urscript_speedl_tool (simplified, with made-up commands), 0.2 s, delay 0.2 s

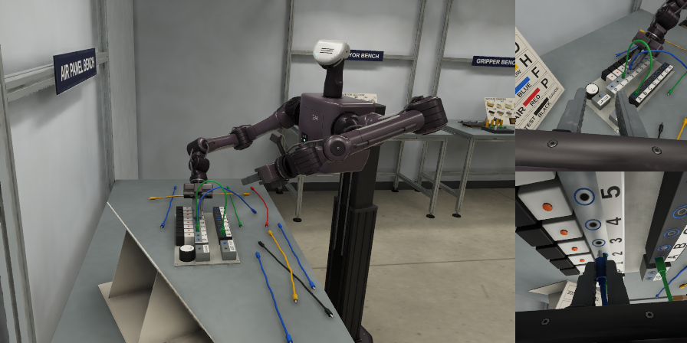R -194 656 1516, 6 77 -63, 100 0 10, 11. L -1 396 1193, -69 47 54, 61 0 79, 33. Base. Camera 742, 2 30 95, 100 -5 0

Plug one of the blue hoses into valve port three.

right: speedl(in_tool([0.000, 0.000, 0.000, 0.00, 0.00, 0.00]), a=5)
right: rq_move(255)
left: speedl(in_tool([0.000, 0.000, 0.000, 0.00, 0.00, 0.00]), a=5)
left: rq_move(178)
set_base([0.000, 0.000, 0.00])
